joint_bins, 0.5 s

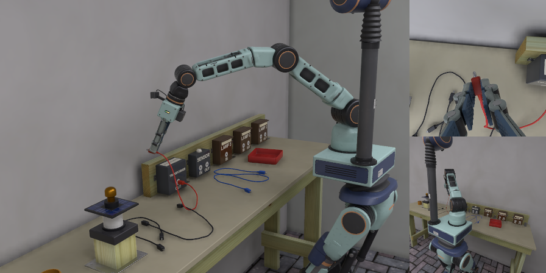R joints -57 47 -9 56 -6 53 28, 526 558 255, 39 20 -90, 45 -89 0, 13. Torso joints 375. Base. Camera -610 1681 704, 61 -75 -26, -78 -62 -3

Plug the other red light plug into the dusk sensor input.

133 73 112 206 130 107 126 0 128 128 128 128
